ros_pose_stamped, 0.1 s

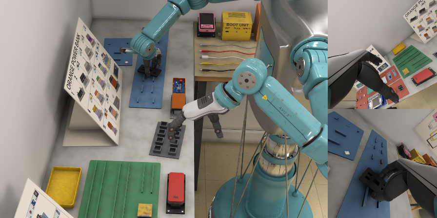R 487 -297 845, 0 -1 -100, -47 -88 1, 46, tips 15 15 125, 24 76 126, 6 76 126. L 393 409 1180, 0 0 -100, -100 0 0, 96, tips 15 12 123, 21 -106 124, 4 -106 125. Base. Camera 518 1210 1997, -4 -74 -67, -100 5 1
right_pose: {position: {x: 0.4873, y: -0.2968, z: 0.8454}, orientation: {x: 0.971, y: -0.240, z: 0.001, w: 0.007}}
right_gripper: {position: 0.0464}
right_thumb: {thumb_x: 0.0152, thumb_y: 0.0147, thumb_z: 0.1246}
right_index: {index_x: 0.0236, index_y: 0.0759, index_z: 0.1257}
right_middle: {middle_x: 0.0064, middle_y: 0.0763, middle_z: 0.1262}
left_pose: {position: {x: 0.3932, y: 0.4091, z: 1.1795}, orientation: {x: -0.707, y: 0.707, z: -0.001, w: 0.001}}
left_gripper: {position: 0.0960}
left_thumb: {thumb_x: 0.0151, thumb_y: 0.0120, thumb_z: 0.1231}
left_index: {index_x: 0.0212, index_y: -0.1056, index_z: 0.1242}
left_middle: {middle_x: 0.0041, middle_y: -0.1062, middle_z: 0.1253}
base: {forward: 0.0000, left: 0.0000, turn_left: 0.000}

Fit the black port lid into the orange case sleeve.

right_pose: {position: {x: 0.4879, y: -0.2962, z: 0.8484}, orientation: {x: 0.971, y: -0.240, z: 0.001, w: 0.006}}
right_gripper: {position: 0.0309}
right_thumb: {thumb_x: 0.0153, thumb_y: 0.0192, thumb_z: 0.1241}
right_index: {index_x: 0.0236, index_y: 0.0728, index_z: 0.1252}
right_middle: {middle_x: 0.0064, middle_y: 0.0737, middle_z: 0.1247}
left_pose: {position: {x: 0.3935, y: 0.4091, z: 1.1794}, orientation: {x: -0.707, y: 0.707, z: 0.000, w: 0.000}}
base: {forward: 0.0002, left: 0.0001, turn_left: 0.000}
